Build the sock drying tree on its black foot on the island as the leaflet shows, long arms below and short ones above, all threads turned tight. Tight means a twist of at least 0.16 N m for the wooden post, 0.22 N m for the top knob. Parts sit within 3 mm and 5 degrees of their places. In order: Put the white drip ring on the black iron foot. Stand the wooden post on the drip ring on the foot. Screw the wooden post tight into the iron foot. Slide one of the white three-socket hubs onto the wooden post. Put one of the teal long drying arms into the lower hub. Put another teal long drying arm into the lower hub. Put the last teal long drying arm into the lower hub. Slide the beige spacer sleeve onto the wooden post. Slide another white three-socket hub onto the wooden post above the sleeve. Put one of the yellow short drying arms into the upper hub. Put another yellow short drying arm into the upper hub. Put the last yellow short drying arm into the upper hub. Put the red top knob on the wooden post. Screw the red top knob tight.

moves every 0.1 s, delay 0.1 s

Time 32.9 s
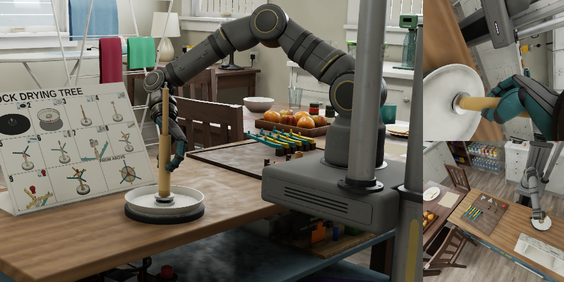C513 R478595614470589466573498432021t513521604i518555606m503555605e538513633

Re501501503
hold
hold
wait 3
R501499500500507500500
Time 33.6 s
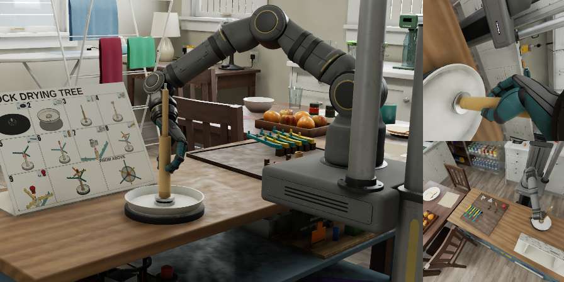C513 R478595614470589466573498432021t513521604i518555606m504555605e538514635

R501500499500517500500t501515496i499489496
R501499498500531500500
R501499497500543501500t502514497i499490497m500496498
R500499496500550501500
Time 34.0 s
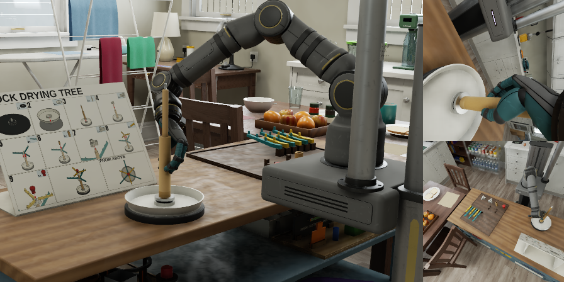C513 R478595614464589472558498419021t513521604i518555605m504555605e542510635

R499499496500552500500
R499499497500551500500m500497499e527474488
R498499498500549500500t500515496
R499500499500538500500
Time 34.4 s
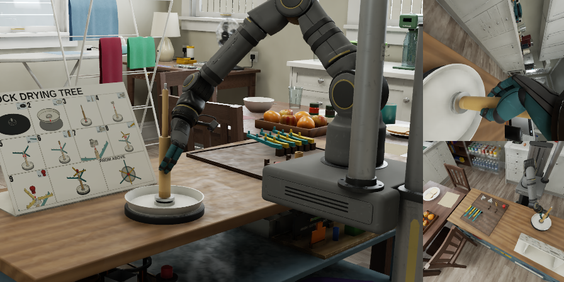C513 R478595614454589501496499400022t514520604i518554605m503554604e554498633

R499500500500525500500
R499500500500517500500
R499501500500514500500
R501506499500513499500e511516533
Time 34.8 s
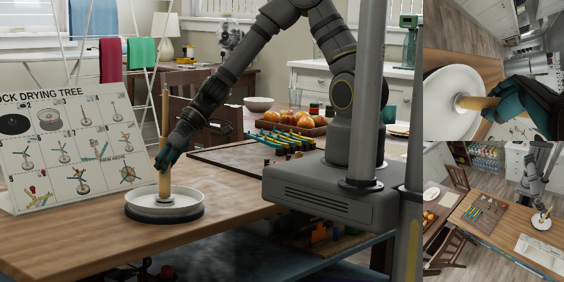C513 R478595613458589519457499410022t513520604i518555605m503555604e559494632

R501505498500513499500e522542566
R499499501499515500500e527560577
R496492503500518502500t504514497i500493498m500495498
R495493504500519502500e508534528
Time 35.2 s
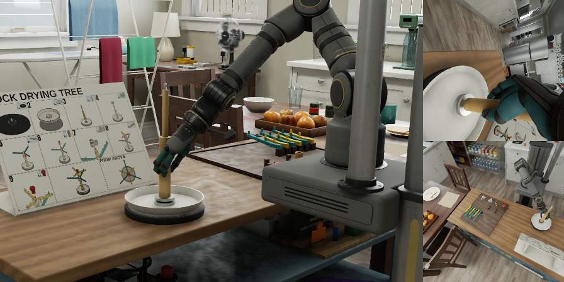C513 R479597613464590526442500419021t511521604i518553605m503556605e565506650

R496495502500524502500e496520511
R495497501500535502500t498512497i499490497m501494498e482518504
R494497501501546502500e468517497
R494497502501551502500e457513486
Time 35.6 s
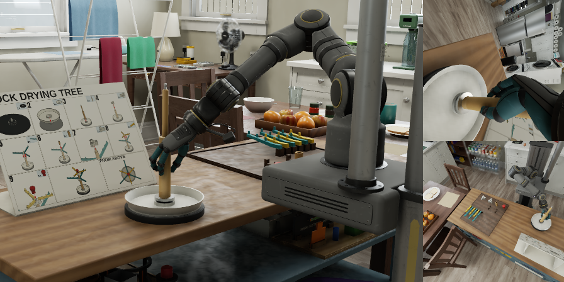C513 R478596613474590536419500441020t516523604i519555606m503556605e565517658

R494497503501553502500e452509477
R495497504501553501500e452508471
R496497505501553501500t496512497i498490497e454511468
R496497505501552501500e458514467
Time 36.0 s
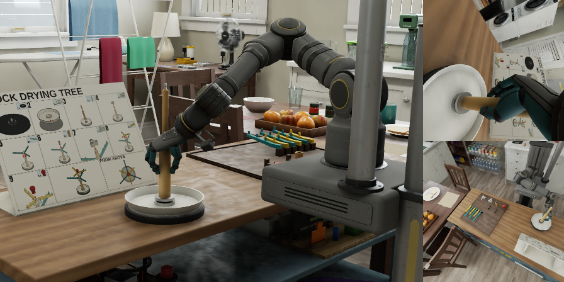C513 R477596613501589545400499504021t516522605i519555606m504556605e548522651

R497498505501547501500e466515471
R499498505501537500500t495513496e475511475
R500498504501524500500e486502482
R501498503501512500500
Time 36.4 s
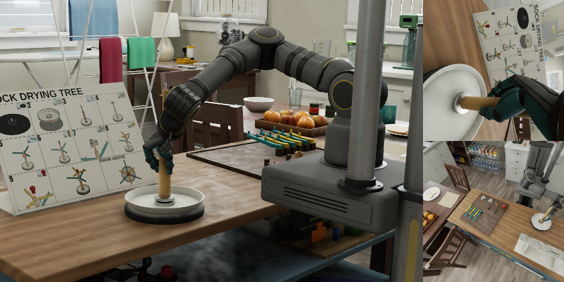C513 R477596614527589536420499560021t516521605i519554606m504555605e535527640

R501498503
hold
Rt494514496m500496498
hold
Rt497508498i499495498m500498499
Rt500501500i500499500m500499500
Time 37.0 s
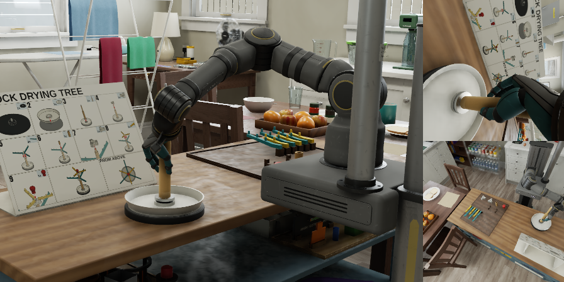C513 R477596614530589534427499568021t515521605i519555606m504555605e533527638

R501498503500499501500t501499500i500501500m500501500
Rt500498500i500501500m500502500
R500500501501496500500t499498500i500501500m500503500
R500500499502489498500t499498500i500502500m500503500
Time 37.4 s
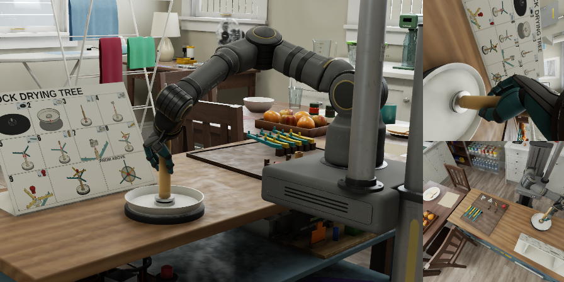C513 R477595614530589534426499567026t516518605i519557606m504557605e534526638

R500500498505477497500t498494499i500508499m500507500
R502500498507462496500t498496500i499507500e515486511
R504500497510450496500t498498500i499505500
R505500497512445497500t498500500e530478520
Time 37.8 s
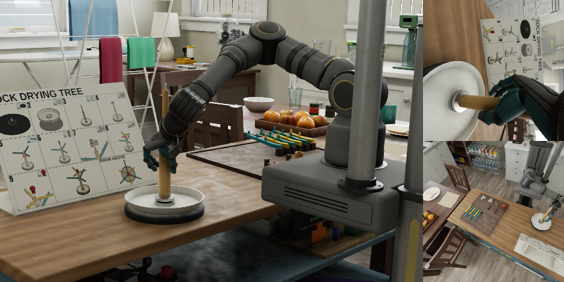C513 R477595614519585549407499537037t514514605i518564606m504563605e536523640

R506500498512444499500e536478522
R507500500512444501500e542480523
R508500501512444503500e548483525
R508500502511444505500e552491526
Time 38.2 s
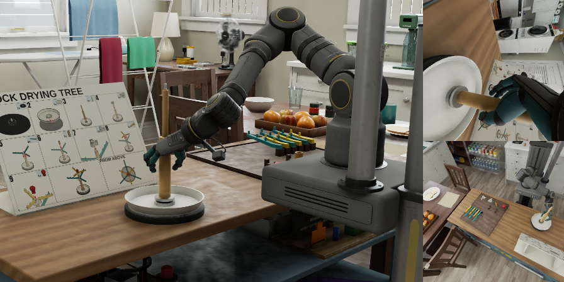C513 R477595614476575562406499466038t513514604i518565606m504564605e549515647

R507501503508443506500e556501529
R505500505504443505500e557514530
R505501508501442502500
R503500510500442500500
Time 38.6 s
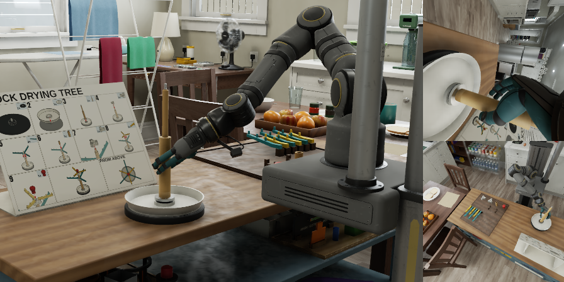C513 R478595613434567534454500411038t513514604i518565606m504564605e568514657

R502500512500442500500e511544521
R500500511500443500500
R498500510499442500500
R496501509499442499500
